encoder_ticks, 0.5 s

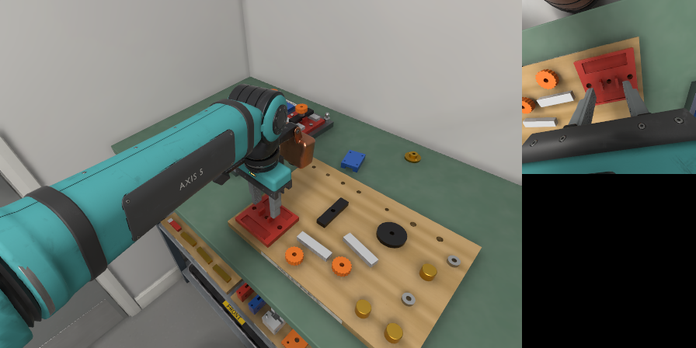R joints -25 -2 103 0 79 16, 583 240 73, 0 1 -100, -14 99 1, 46. Camera 359 -127 560, 38 63 -68, 81 -58 -8
1768,2025,3216,2051,2947,2233,46

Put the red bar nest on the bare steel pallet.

1767,2026,3236,2049,2927,2233,46
